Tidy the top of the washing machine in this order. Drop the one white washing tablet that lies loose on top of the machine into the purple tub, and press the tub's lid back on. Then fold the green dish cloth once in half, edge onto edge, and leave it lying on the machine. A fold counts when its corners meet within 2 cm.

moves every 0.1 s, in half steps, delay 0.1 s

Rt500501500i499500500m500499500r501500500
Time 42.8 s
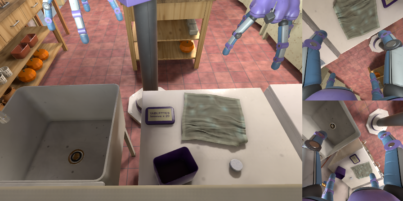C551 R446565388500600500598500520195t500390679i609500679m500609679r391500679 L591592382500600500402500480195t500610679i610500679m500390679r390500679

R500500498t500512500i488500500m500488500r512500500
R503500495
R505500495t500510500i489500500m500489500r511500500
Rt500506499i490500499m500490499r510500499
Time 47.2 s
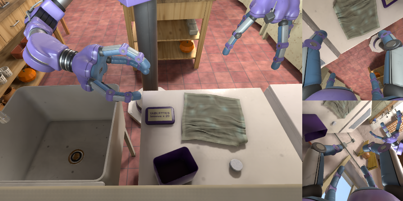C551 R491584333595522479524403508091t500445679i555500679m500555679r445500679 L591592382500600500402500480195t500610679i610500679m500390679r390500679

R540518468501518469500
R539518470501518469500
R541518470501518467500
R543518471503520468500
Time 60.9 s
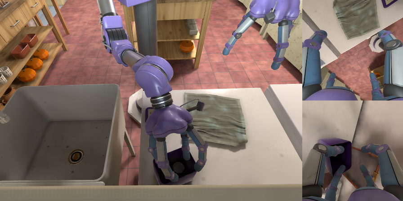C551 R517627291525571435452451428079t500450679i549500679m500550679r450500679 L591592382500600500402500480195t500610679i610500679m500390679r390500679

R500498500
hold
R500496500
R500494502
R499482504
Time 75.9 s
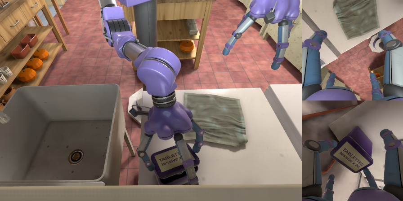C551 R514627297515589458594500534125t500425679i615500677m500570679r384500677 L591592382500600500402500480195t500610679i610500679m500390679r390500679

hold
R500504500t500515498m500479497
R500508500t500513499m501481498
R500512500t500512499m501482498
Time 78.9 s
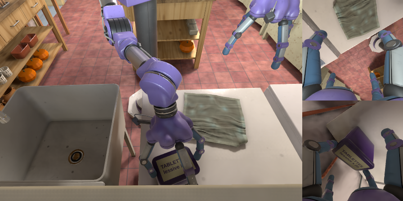C551 R515634294516589456594500534124t500425679i617500676m498569678r383500676 L591592382500600500402500480195t500610679i610500679m500390679r390500679

Rt500536493m504451486
R500526502
Ri499500501m503452486
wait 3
R497528503
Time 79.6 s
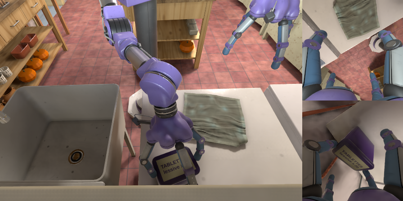C551 R515634294516589456594500535124t500426679i616500677m497569678r384500677 L591592382500600500402500480195t500610679i610500679m500390679r390500679

R497532503
R497536503
R499538504
R499542504
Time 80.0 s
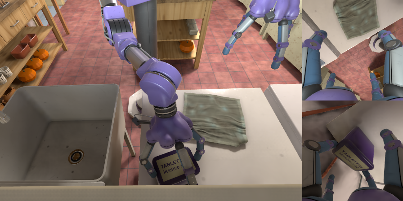C551 R515635294516588456594501535124t500426679i615500677m495569678r384500677 L591592383500600500402500480195t500610679i610500679m500390679r390500679

R497544503
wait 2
R499538504
R499536504
R500530502
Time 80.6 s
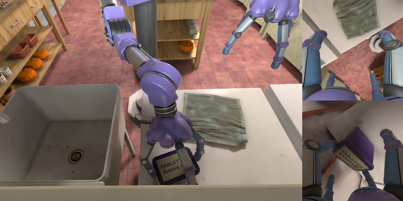C551 R515635294516588455594501535124t500425679i615500677m495569678r384500677 L591592383500600500402500480195t500610679i610500679m500390679r390500679

R498526502
R500520502
R500516502
R500512500
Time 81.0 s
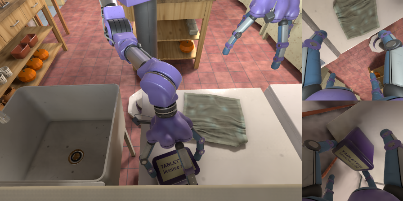C551 R515635294515588456594501535124t500425679i615500677m495569678r384500677 L591592382500600500402500480195t500610679i610500679m500390679r390500679

R500506500t500528496m504463492
R500504500t500510499m501487499
R500502500t500499500m499501500
Rt500497500m499503500
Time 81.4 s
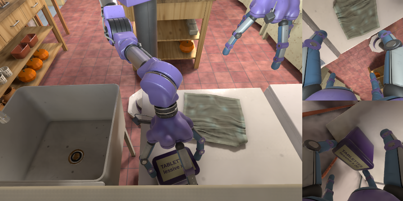C551 R515634294515589457594500534125t500425679i615500677m496569678r384500677 L591592382500600500402500480195t500610679i610500679m500390679r390500679

R498502500t500495501m499504500
R500500500t500489500i515500492m502515500r486500493
Rt500489500i517500491m504515500r480500489
R500498500t500495499i517500490m504510500r477500486
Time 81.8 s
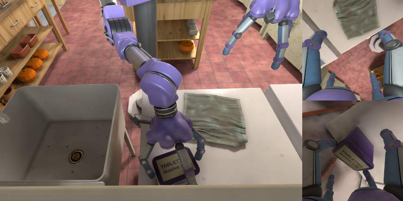C551 R515634294515589457594500534137t500418679i618500676m496575678r382500676 L591592382500600500402500480195t500610679i610500679m500390679r390500679

Rt500502500i516500489m502502501r484500489
Rt500505500i514500489r489500491
Rt500503500i511500491m501499500r493500494
R500496500m501499500
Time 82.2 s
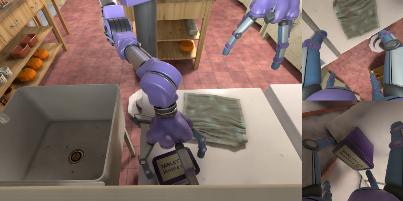C551 R515634294515589457594500534150t500415679i639500663m499585679r359500662 L591592382500600500402500480195t500610679i610500679m500390679r390500679

R500490502i503500497
R499478504
R499470506
R495462511
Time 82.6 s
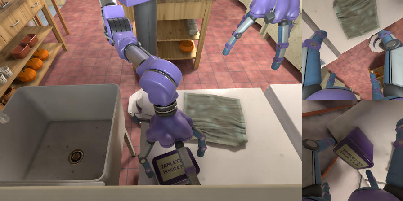C551 R515632295516589457594500534148t500416679i645500658m500584679r354500658 L591592382500600500402500480195t500610679i610500679m500390679r390500679

R492460519
R491466521
R495474515
R498486508
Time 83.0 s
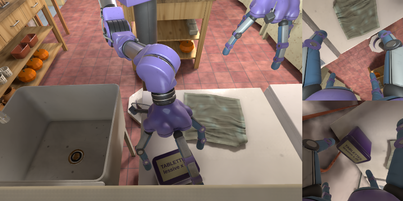C551 R513624298516589457594500534148t500416679i646500657m500584679r354500658 L591592382500600500402500480195t500610679i610500679m500390679r390500679

hold
hold
hold
R503500507502502500500 L506500501500498500500
